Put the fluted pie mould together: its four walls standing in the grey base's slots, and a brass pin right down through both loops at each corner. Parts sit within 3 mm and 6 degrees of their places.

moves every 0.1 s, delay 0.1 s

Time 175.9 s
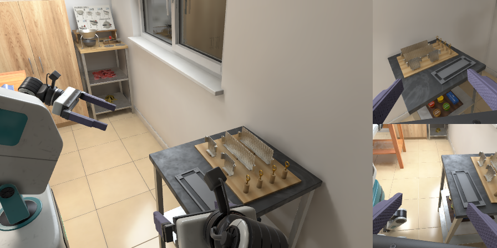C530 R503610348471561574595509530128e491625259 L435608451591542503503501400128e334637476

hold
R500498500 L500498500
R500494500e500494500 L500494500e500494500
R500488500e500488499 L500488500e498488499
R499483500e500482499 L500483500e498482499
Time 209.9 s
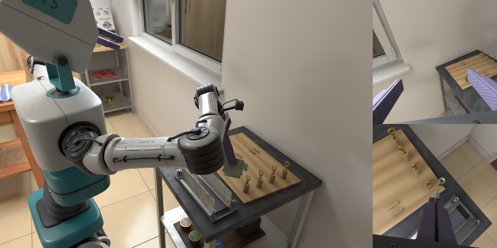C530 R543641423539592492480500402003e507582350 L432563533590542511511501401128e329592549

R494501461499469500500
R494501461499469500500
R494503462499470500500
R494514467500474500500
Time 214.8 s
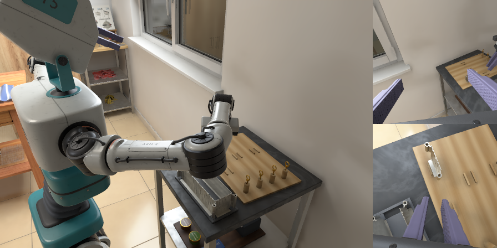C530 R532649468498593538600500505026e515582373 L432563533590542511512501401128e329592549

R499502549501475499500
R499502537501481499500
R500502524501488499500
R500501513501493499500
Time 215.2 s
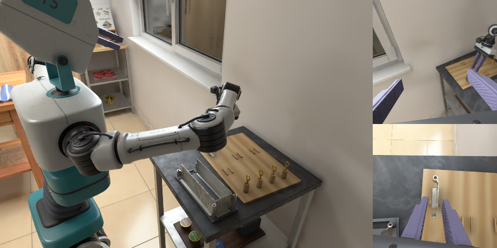C530 R531649487485592535592501538029e516585394 L432563533590542511512501401128e329592549

hold
hold
hold
R501500500
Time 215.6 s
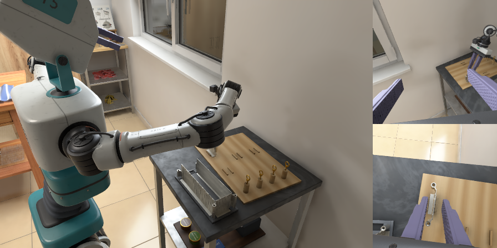C530 R531649489484592535591500542029e516586395 L432563533590542511512501401128e329592549

R501502500500500500497
R500510500e500501500
R500519500
R500523500
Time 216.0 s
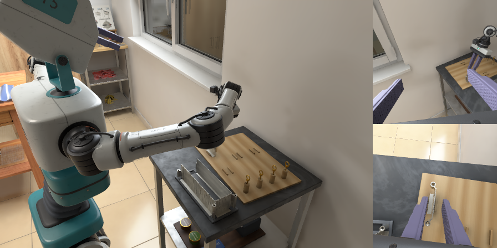C530 R532652489484592535591500542029e516587395 L432563533590542511511501401128e329592549

R500523500500500500491
R500517500
R500512500
hold
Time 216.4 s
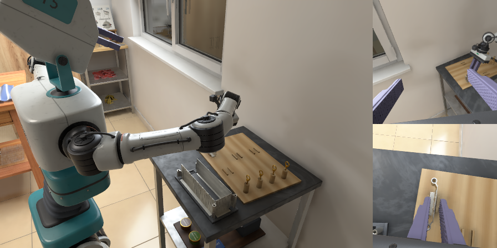C530 R531661489484592535591500542018e516590395 L432563533590542511512501401128e329592549

R500502499
R500500499500500500482
hold
hold
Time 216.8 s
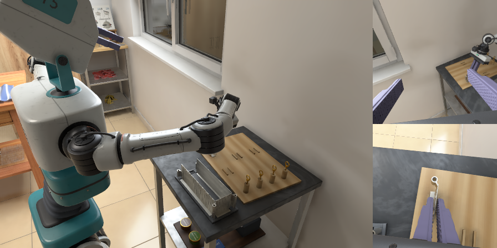C530 R531662489484592535591500542003e516591395 L432563533590542511511501401128e329592549

hold
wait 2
R501486501
R500470500500501500500
R497455498500505500500
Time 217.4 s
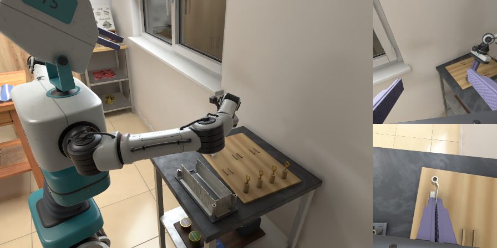C530 R532660489484592535591500542003e516590395 L432563533590542511512501401128e329592549

R492450494500510500500
R486464488500519500500e496473475
R480483483500527501500e495476468
R477495481500530501500
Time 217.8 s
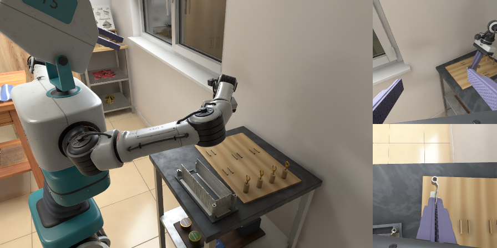C530 R528642486491592537597499526003e515579388 L432563533590542511511501401128e329592549

R476499480500531501500
R476501480500532501500
R477501480499532501500
R477501479499532501500
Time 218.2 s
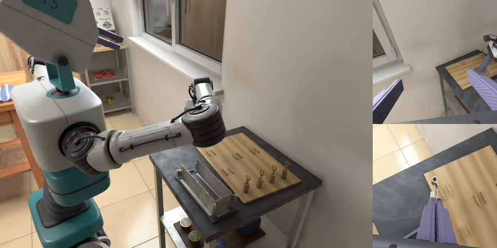C530 R517641476511592538596500473003e511569376 L432563533590542511511501401128e329592549

R476501479499532501500
R476501479500532501500e490478508
R477503479500531500500
R479514480499528500500
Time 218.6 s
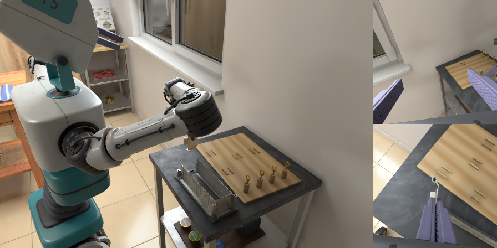C530 R508641468525592530577500436003e508563377 L432563533590542511511501401128e329592549

R483526484499523501500
R490534490500514501500
R496536496
R499528499
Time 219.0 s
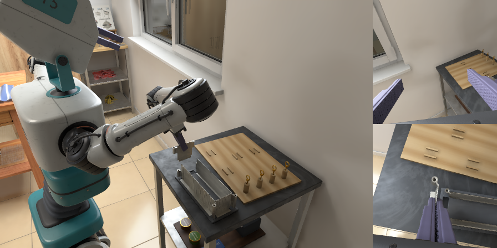C530 R500653461534592520551500414003e509562387 L432563533590542511512501401128e329592549

R500517500e502505508
R500508500e500501505
hold
hold
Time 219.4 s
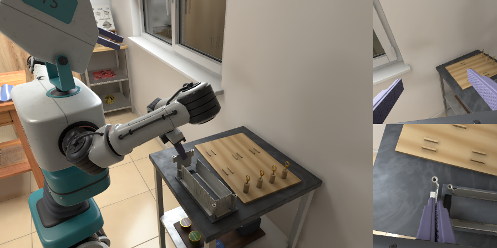C530 R500660461533592520551500414003e509564389 L432563533590542511512501401128e329592549

hold
hold
R503500494
R507500488
R509501485
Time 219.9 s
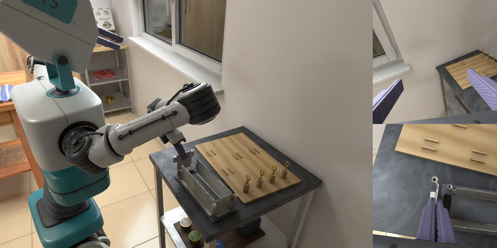C530 R501660460533592520551500414003e510565385 L432563533590542511511501401128e329592549

R508502485
R506502488
R505501492e501507490
R503503496e503510494
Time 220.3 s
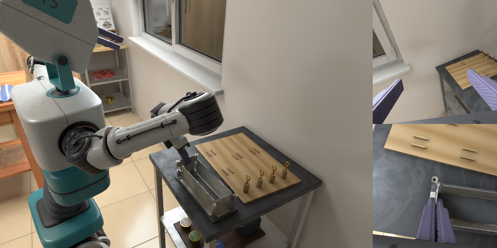C530 R504661454533592520551500414003e510566379 L432563533590542511511501401128e329592549

R501505498e504510497
R501506499e503508500
R500507499
hold
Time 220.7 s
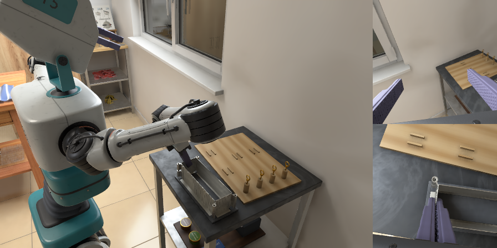C530 R505663453533592520551500414003e512570377 L432563533590542511511501401128e329592549

hold
R500501500
hold
R500501500500500500520
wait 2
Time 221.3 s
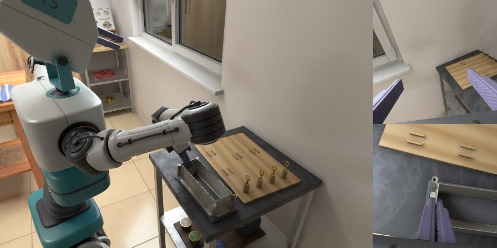C530 R505663453534592520551500414004e512571377 L432563533590542511511501401128e329592549

hold
hold
hold
R500498500
R500486500
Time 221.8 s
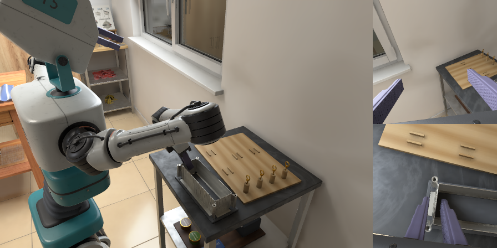C530 R505664453534592520551500414023e512571377 L432563533590542511512501401128e329592549

R501472500
R505464497500501500500
R513464492499501500504e491489476
R528477483499502501500e492499468
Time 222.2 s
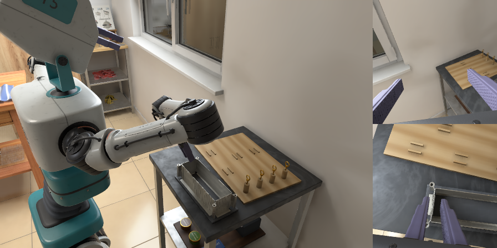C530 R507651452534592520550500414023e510567373 L432563533590542511511501401128e329592549

R541491475500503501508
R547499471500503500500
R548500470500503500505e495528464
R547499471499503500500e495526471
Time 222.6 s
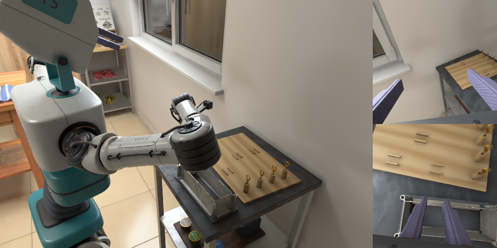C530 R525647441533592518547501412033e507572356 L432563533590542511511501401128e329592549

R546500471499503500503e493518476
R543500474500503499500
R537499477500502499500
R527499483499502499500
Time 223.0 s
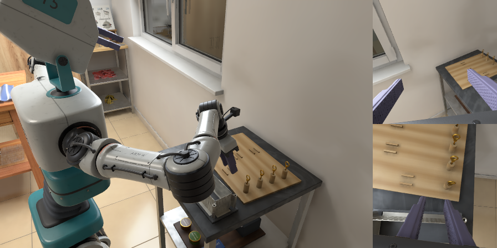C530 R544647429533593517544501410036e504581345 L432563533590542511511501401128e329592549

R516500490
R507500496
hold
hold
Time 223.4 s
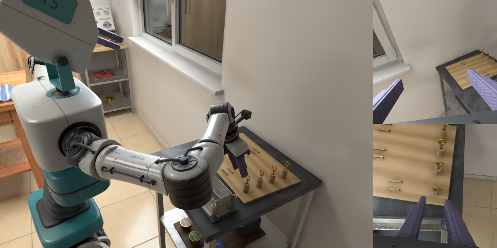C530 R550647425534593516542500409036e503583343 L432563533590542511511501401128e329592549

hold
R509503504
R518506508
R522510510
R522512511
